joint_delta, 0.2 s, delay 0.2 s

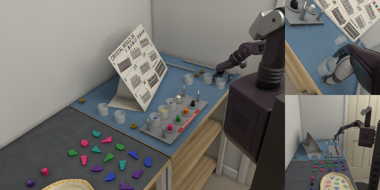R joints 105 65 -122 99 108 -36 -24, 508 -249 38, 0 0 -100, 69 72 0, 39, tips 13 4 104, 12 74 106, 5 37 62, -9 33 55, -18 33 50. Torso joints 614. Base. Camera -375 555 759, 76 -32 -57, -42 -90 -6

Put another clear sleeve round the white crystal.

R496499500499499504500493t500505500i500497500m500500500r500500500l500500500 B500500500
